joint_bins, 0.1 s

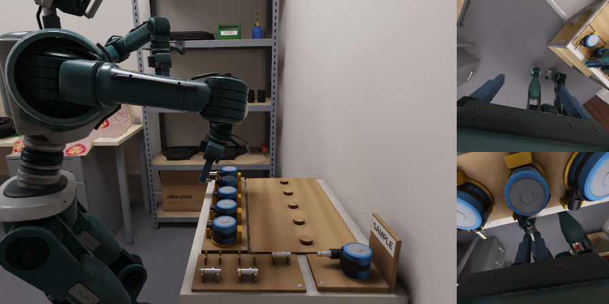R joints 81 28 -100 96 -76 76 -91, 377 -59 52, -35 16 -92, -42 -91 0, 9. L joints 117 59 -89 125 115 -101 69, 331 217 301, 0 0 -100, 0 -100 0, 110. Torso joints 396. Base. Camera 104 -907 387, 37 89 -28, 92 -39 -2

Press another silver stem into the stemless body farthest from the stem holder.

127 126 128 125 127 127 127 1 128 128 128 128 128 128 128 255 128 128 128 128
